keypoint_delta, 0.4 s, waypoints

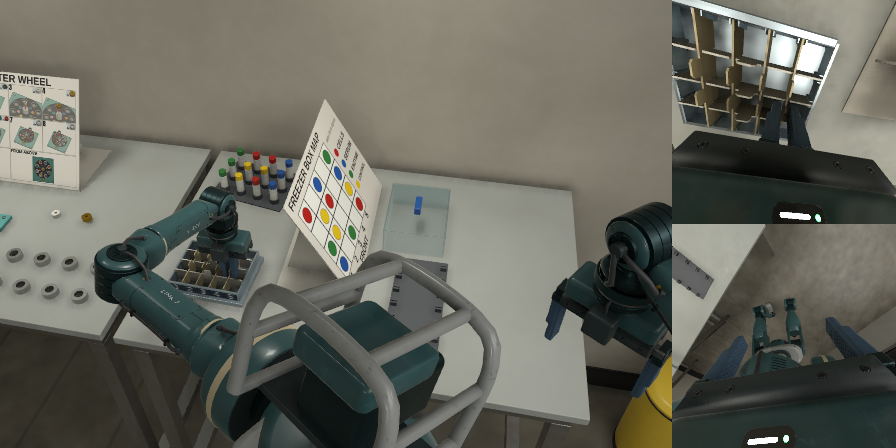R 311 676 479, 0 100 0, 69 0 -72, 110. L -265 1075 1010, 0 100 1, 97 0 -24, 11. Base. Camera 1122, -1 68 73, 100 2 0

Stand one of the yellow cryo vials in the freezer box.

L501490501502500497494500499 B499500500
